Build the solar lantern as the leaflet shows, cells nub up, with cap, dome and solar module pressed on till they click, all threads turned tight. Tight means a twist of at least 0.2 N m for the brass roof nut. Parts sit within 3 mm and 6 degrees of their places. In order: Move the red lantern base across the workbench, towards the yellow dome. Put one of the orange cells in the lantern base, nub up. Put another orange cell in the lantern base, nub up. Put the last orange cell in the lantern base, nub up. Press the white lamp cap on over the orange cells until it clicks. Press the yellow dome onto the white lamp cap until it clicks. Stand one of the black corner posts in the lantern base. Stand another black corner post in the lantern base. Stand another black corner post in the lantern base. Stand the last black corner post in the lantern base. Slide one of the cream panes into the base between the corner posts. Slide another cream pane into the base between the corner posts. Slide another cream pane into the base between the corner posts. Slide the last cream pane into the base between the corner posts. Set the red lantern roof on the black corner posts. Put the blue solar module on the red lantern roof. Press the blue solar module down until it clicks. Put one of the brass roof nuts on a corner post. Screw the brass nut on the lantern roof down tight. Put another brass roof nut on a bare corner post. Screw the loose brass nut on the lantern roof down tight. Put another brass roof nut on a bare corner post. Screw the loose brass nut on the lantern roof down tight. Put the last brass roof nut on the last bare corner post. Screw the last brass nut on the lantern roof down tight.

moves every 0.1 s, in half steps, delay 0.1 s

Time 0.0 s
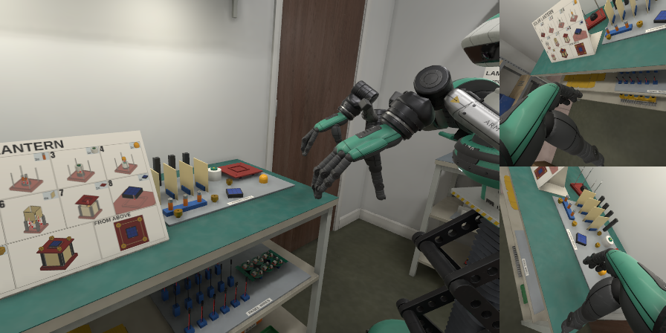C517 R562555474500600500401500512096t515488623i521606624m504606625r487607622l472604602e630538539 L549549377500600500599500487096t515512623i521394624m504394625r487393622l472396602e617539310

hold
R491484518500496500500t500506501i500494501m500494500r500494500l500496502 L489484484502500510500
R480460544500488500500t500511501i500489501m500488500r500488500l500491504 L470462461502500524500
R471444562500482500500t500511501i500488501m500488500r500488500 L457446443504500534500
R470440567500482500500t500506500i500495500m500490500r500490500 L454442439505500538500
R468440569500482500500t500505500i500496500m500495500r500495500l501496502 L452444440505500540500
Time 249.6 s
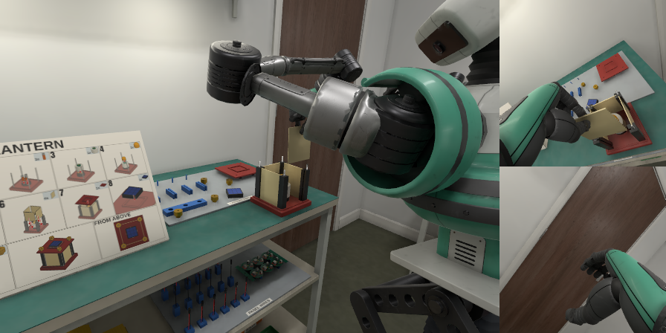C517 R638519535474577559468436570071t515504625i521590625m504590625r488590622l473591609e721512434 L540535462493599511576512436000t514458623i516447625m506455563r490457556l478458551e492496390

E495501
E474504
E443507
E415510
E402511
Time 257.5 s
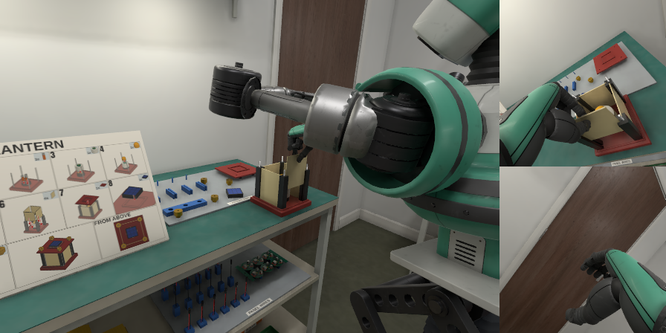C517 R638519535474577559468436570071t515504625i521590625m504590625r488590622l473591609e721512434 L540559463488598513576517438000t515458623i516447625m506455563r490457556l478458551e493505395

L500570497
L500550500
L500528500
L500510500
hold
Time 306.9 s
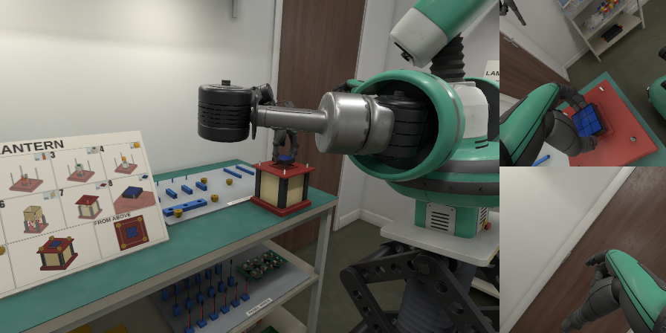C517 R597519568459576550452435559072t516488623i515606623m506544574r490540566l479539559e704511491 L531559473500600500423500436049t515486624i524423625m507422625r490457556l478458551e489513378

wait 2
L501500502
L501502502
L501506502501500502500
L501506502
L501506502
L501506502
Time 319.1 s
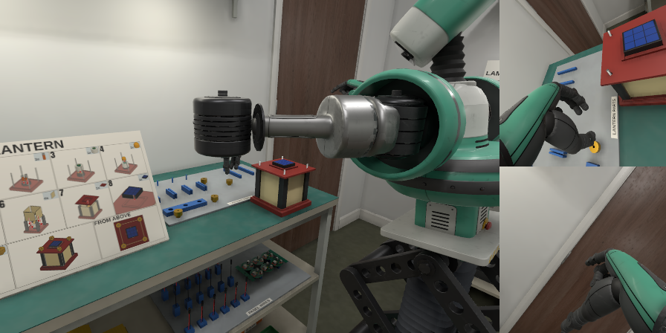C517 R597519568459576550452435559072t516488623i515606623m506544574r490540566l479539559e704511491 L484574471500600500470500404037t515479624i523427625m506427626r490460566l479461560e490519366

L441574495501480502500
L463546496500488500500
hold
hold
L503498501501500502500
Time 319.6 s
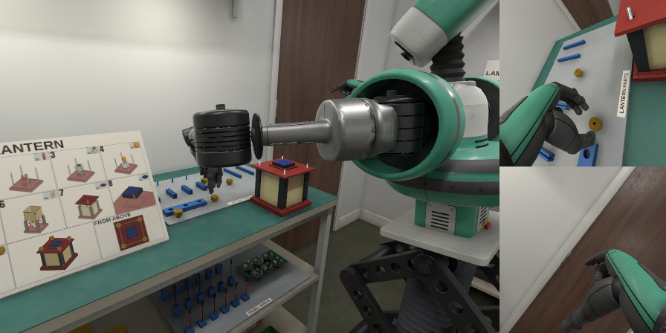C517 R597519568459576550452435559072t516488623i515606623m506544574r490540566l479539559e704511491 L474587470501600500481500402037t515479624i523427625m506427626r490460566l479461560e490523368

hold
hold
hold
hold
L502514499e500496500
L503528498
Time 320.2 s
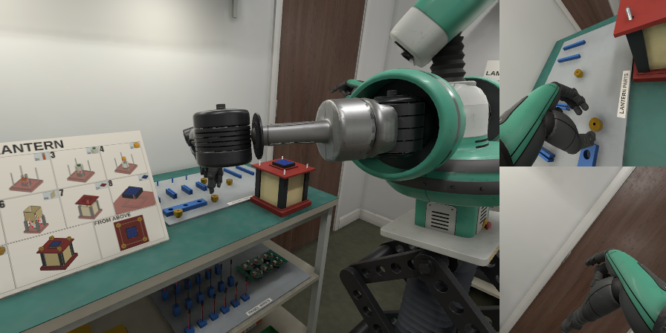C517 R597519568459576550452435559072t516488623i515606623m506544574r490540566l479539559e704511491 L474586471500600500481500402037t515479624i523427625m506427626r490460566l479461560e490523367

L503538498
L502540499
L499528498
hold
hold
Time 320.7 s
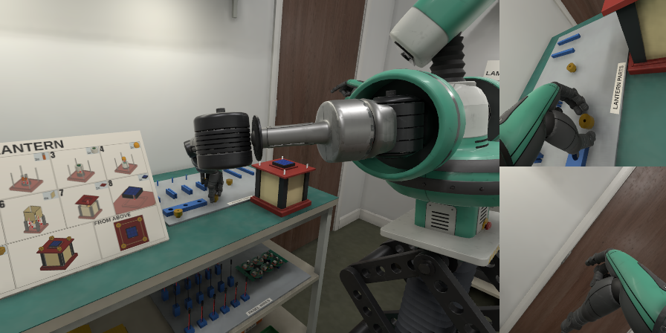C517 R597519568459576550452435559072t516488623i515606623m506544574r490540566l479539559e704511491 L475595470500600500481500402037t515479624i523427625m506427626r490460566l479461560e490525368

Lt500497500i500502500m500503500
Lt500495500i500504500m500506500
Li500504500
Lt500496500i500504500m500506500
Lt500496500i500504500m500506500
Lt500496500i500504500m500506500
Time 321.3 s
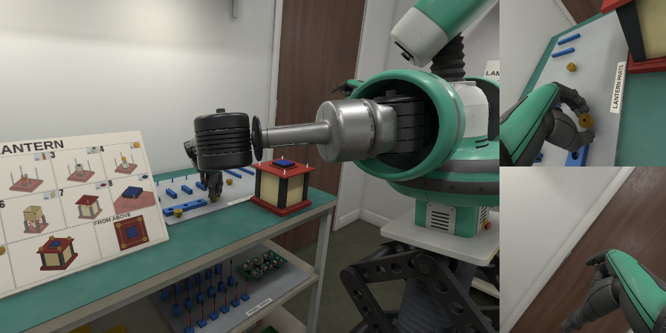C517 R597519568459576550452435559072t516488623i515606623m506544574r490540566l479539559e704511491 L475595470500600500481500402027t515474624i523431625m506434626r490460566l479461560e490525368

Lt500496500i500504500m500506500
Lt500501500i500505500m500501499
Li500505500
Lt500498500i501500500m500503499
Lt501488497i500502499m500506498r500500499l500500499
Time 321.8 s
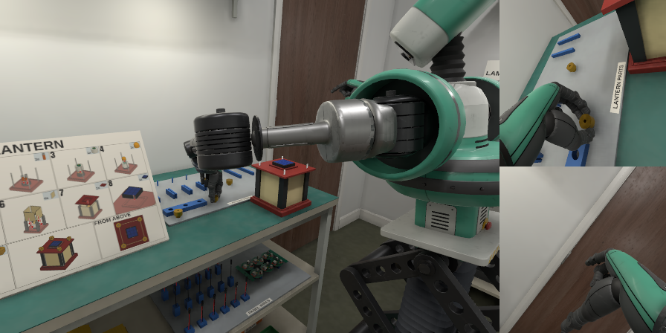C517 R597519568459576550452435559072t516488623i515606623m506544574r490540566l479539559e704511491 L475595470500600500481500402022t515474625i524438626m507438625r490460566l479461560e490525368

Lt501482495i499504498m499509497r500500497l501500497
Lt501486497m499507498
Lt500487496i499506498m499508497r500500497l501499497
Lt500486496i499507498r500500497l501500497
Lt500485496m500509496
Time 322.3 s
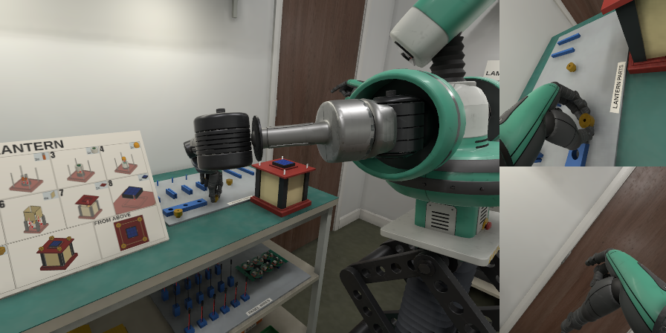C517 R597519568459576550452435559072t516488623i515606623m506544574r490540566l479539559e704511491 L475595470500600500481500402018t516471624i524437625m506439626r491460562l479461556e490525368

Lr500500497l500500498
Lr499500497l500500498
Lt500484495l500500498
Lr500499498l500499498
Lt500483495i499507498m500509496
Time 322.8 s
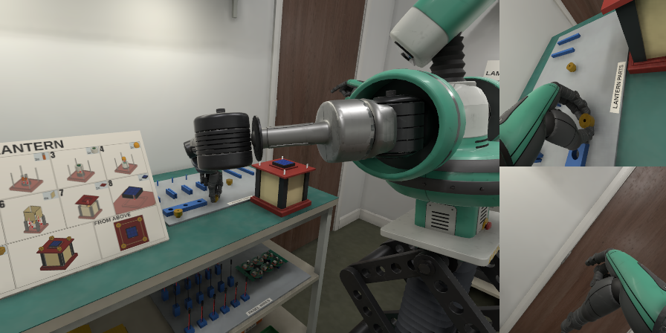C517 R597519568459576550452435559072t516488623i515606623m506544574r490540566l479539559e704511491 L475595470500600500481500402018t516471624i524437625m506439626r490460558l479461553e490525368

hold
L508484502500494500500t500483495m499510496r499499499l500499499
L521452508500486500500t500482495
L534428515500476500500i499508498r499499499l500499499
L545422517500468500500t500480494i498509497m500511495r500498499
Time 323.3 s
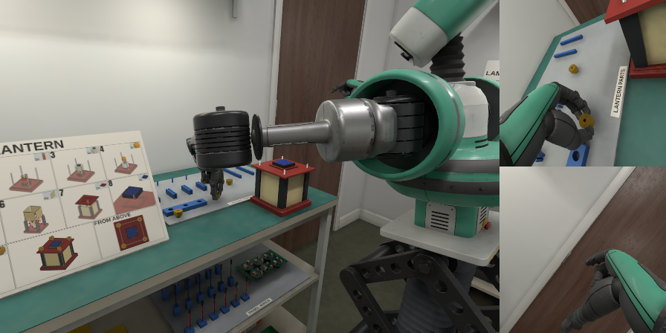C517 R597519568459576550452435559072t516488623i515606623m506544574r490540566l479539559e704511491 L477589471500600500488500401018t516471624i524437625m505439626r490459556l478459551e490521366

L551428519500464500500
L553430522500462500500m500512495e499468505
L554432521499460498500e498468513
L555428523499460498500e498470524
L555432523499462498500e499472533
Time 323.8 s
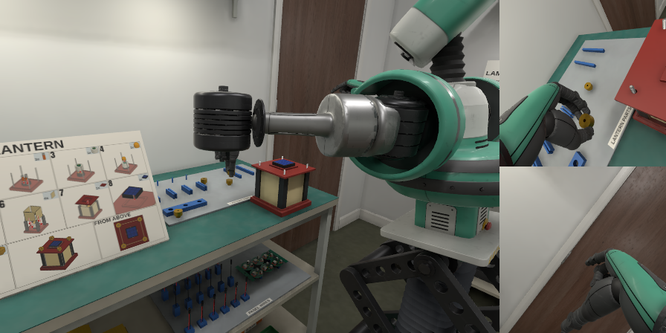C517 R597519568459576550452435559072t516488623i515606623m506544574r490540566l479539559e704511491 L491570476500600500522500402018t515471624i523438625m506439626r490457556l478458551e490513368

L552444520499462498500
L548462518500462500500
L545478517500462500500
L548488518499462498500
L554490521497462499500
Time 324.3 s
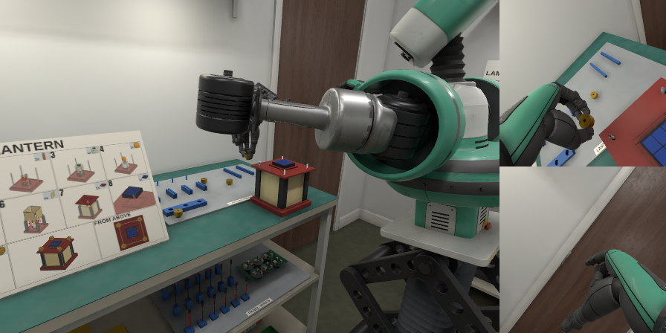C517 R597519568459576550452435559072t516488623i515606623m506544574r490540566l479539559e704511491 L503559481500600501554501416018t515471624i523438625m506439626r490457556l478458551e490509379

L558490524498462501500
L558490524500462500500e518478578
L554492521500462500500
L552492520498462501500
L551494519497462499500
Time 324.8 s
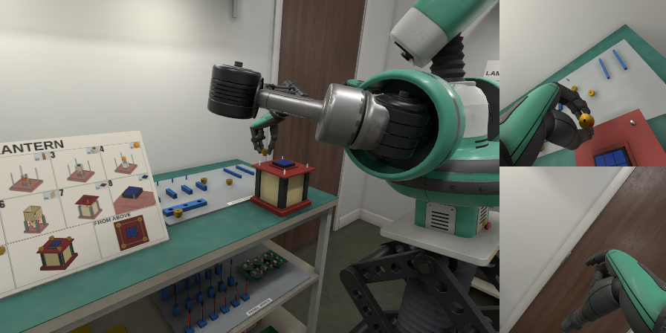C517 R598519568459576550452435559072t516488623i515606623m506544574r490540566l479539559e704511491 L518557487500600500579501439018t515471624i523438625m506439626r490457556l478458551e494504399

L551492519499462498500i499508498
L551496519500462500500
L552502520500462500500
L542506517498470501500
L521504508500484500500
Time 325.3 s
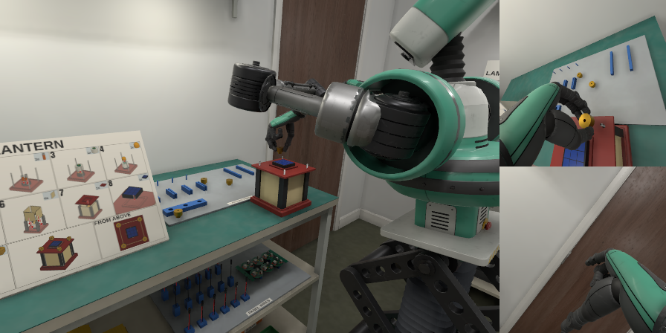C517 R597519568459576550452435559072t516488623i515606623m506544574r490540566l479539559e704511491 L530556491500600500594500467018t515471624i524438625m506439626r490457556l478458551e502504414

L505500501500496500500
L499498498
hold
hold
hold
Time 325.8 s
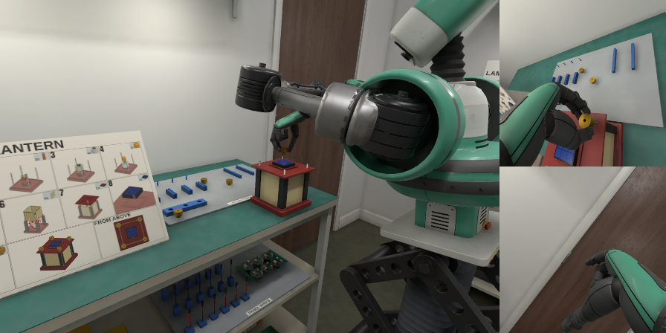C517 R597519568459576550452435559072t516488623i515606623m506544574r490540566l479539559e704511491 L533557492500600500597500474018t515471624i524438625m506439626r490457556l478458551e505504418

hold
Lt500481494m500513494
hold
hold
hold
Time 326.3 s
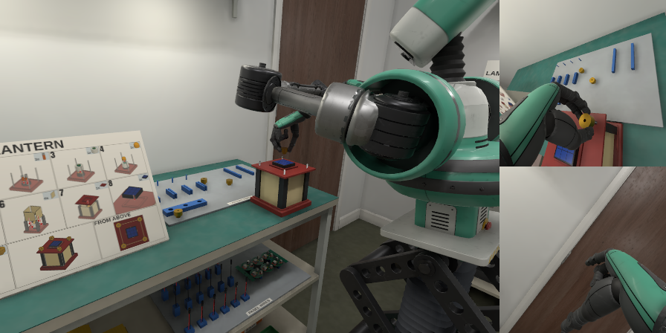C517 R597519568459576550452435559072t516488623i515606623m506544574r490540566l479539559e704511491 L533557493500600500596500474018t515471624i524438625m507439626r490457556l478458551e505504418

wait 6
L498500501
L498504501e504492502
L497506502498500501500e505492504
L497504502499500503500e502500503
L497504502
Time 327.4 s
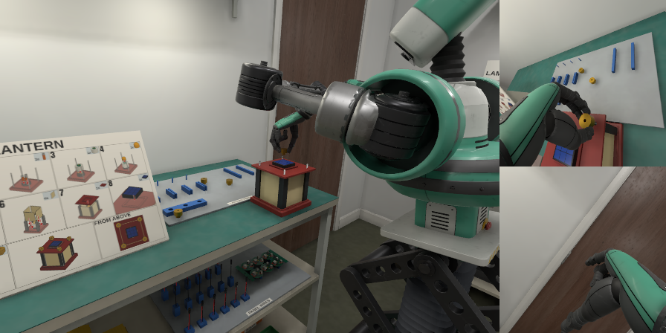C517 R597519568459576550452435559072t516488623i515606623m506544574r490540566l479539559e704511491 L532558493499600499596501474018t515471624i524438625m507439626r490457556l478458551e505503418

L498504501
L500504500
L502506499
L500506500
L500506500
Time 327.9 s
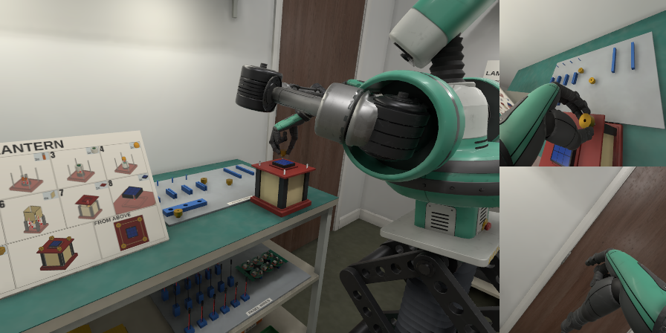C517 R598519568459576550452435559072t516488623i515606623m506544574r490540566l479539559e704511491 L532559493499600500596501474018t515471624i524438625m507439626r490457556l478458551e505504418

L500500500
hold
hold
hold
hold
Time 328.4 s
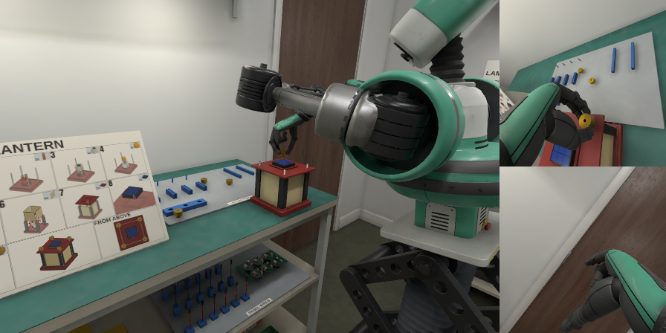C517 R597519568459576550452435559072t516488623i515606623m506544574r490540566l479539559e704511491 L532559493499600499596501474018t515471624i524438625m507439625r490457556l478458551e505504418

hold
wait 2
L499500498i499507498m499513493
L497500499
L497500499
L499500498
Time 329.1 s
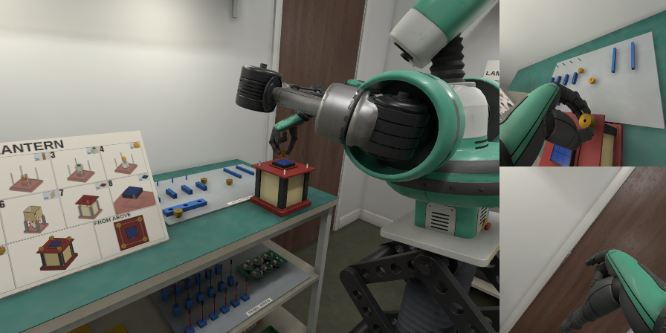C517 R598519568459576550452435559072t516488623i515606623m506544574r490540566l479539559e704511491 L532559493499600499596501474018t515471624i524438625m507440625r490457556l478458551e505504418

hold
L503498498
hold
L503498501
hold
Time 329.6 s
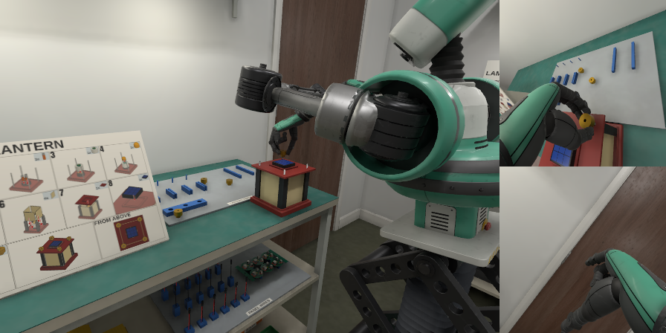C517 R597519568459576550452435559072t516488623i515606623m506544574r490540566l479539559e704511491 L532559493499600500596501474018t515471624i524438625m507439625r490457556l478458551e505505418

L503498501
L501500502
L498500501
hold
L497500499
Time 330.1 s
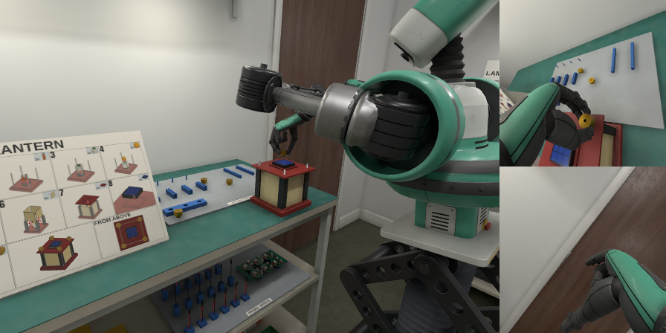C517 R598519568459576550452435559072t516488623i515606623m506544574r490540566l479539559e704511491 L532559493499600499596501474018t515471624i524438625m507440625r490457556l478458551e505505418

L499502498
L501504497
L502506499
L502508499
L502508499
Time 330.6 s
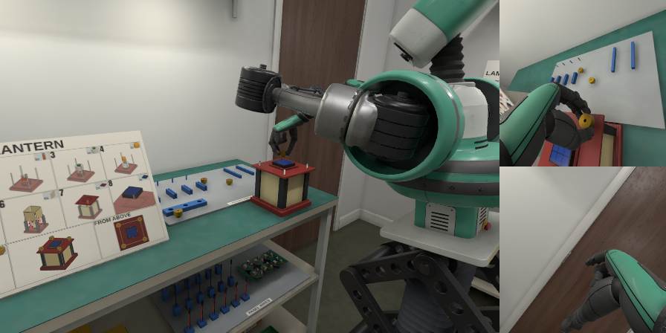C517 R597519568459576550452435559072t516488623i515606623m506544574r490540566l479539559e704511491 L532560493499600499596501474018t515471624i524438625m507440625r490457556l478458551e505505418

L502510499
L500508500
hold
hold
hold
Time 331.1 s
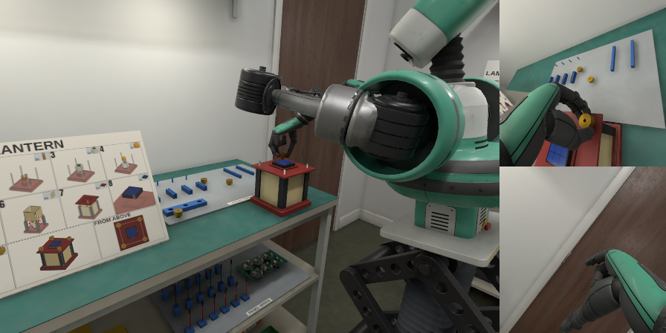C517 R597519568459576550452435559072t516488623i515606623m506544574r490540566l479539559e704511491 L532562493499600500596501474018t515471624i524438625m507439625r490457556l478458551e505506418

hold
L503500501499504498500
L503498501501514497500t501482495i499506498m498513494
L501498502501552497500t501483495i499505498m498512494
L501498502502590499500t501484495m499512495e454498427
L502498499502610499500m500511495
L502498499502614499500t500485496i499504499e459506411
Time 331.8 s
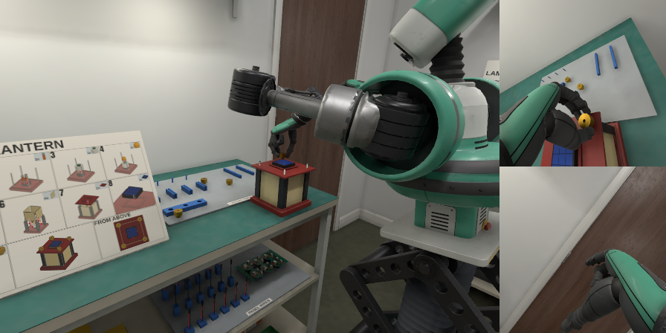C517 R597519568459576550452435559072t516488623i515606623m506544574r490540566l479539559e704512491 L532562493500600499575500434018t516471624i524438625m505439625r490457556l478458551e497506406

L503498501502612499500t499486496
L503498501503610498500
L502498499503604498500
L500496500503596498500
L500496500502592499500
